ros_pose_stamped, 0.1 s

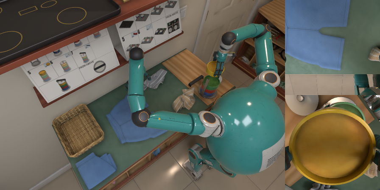R 350 -136 242, 1 -1 -100, -80 60 -1, 102, tips 0 -61 146, 12 59 147, -12 59 147. L 484 368 288, -1 0 -100, 0 -100 0, 126, tips 0 75 145, 12 -74 147, -12 -74 147. Base. Camera -90 689 1148, 48 -29 -83, -55 -84 -3
right_pose: {position: {x: 0.3497, y: -0.1361, z: 0.2416}, orientation: {x: -0.445, y: 0.896, z: -0.006, w: 0.003}}
right_gripper: {position: 0.1022}
right_thumb: {thumb_x: 0.0000, thumb_y: -0.0606, thumb_z: 0.1459}
right_index: {index_x: 0.0115, index_y: 0.0588, index_z: 0.1469}
right_middle: {middle_x: -0.0115, middle_y: 0.0586, middle_z: 0.1470}
left_pose: {position: {x: 0.4844, y: 0.3675, z: 0.2878}, orientation: {x: 1.000, y: 0.000, z: -0.004, w: 0.001}}
left_gripper: {position: 0.1261}
left_thumb: {thumb_x: 0.0000, thumb_y: 0.0751, thumb_z: 0.1454}
left_index: {index_x: 0.0115, index_y: -0.0741, index_z: 0.1465}
left_middle: {middle_x: -0.0115, middle_y: -0.0741, middle_z: 0.1465}
base: {forward: 0.0000, left: 0.0000, turn_left: 0.000}

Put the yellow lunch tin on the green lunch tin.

right_pose: {position: {x: 0.3300, y: -0.1260, z: 0.2416}, orientation: {x: -0.445, y: 0.895, z: -0.004, w: 0.000}}
right_gripper: {position: 0.0874}
right_thumb: {thumb_x: 0.0000, thumb_y: -0.0340, thumb_z: 0.1461}
right_index: {index_x: 0.0115, index_y: 0.0370, index_z: 0.1479}
right_middle: {middle_x: -0.0115, middle_y: 0.0368, middle_z: 0.1480}
left_pose: {position: {x: 0.4843, y: 0.3676, z: 0.2877}, orientation: {x: 1.000, y: 0.000, z: -0.004, w: 0.001}}
base: {forward: -0.0002, left: 0.0001, turn_left: 0.000}
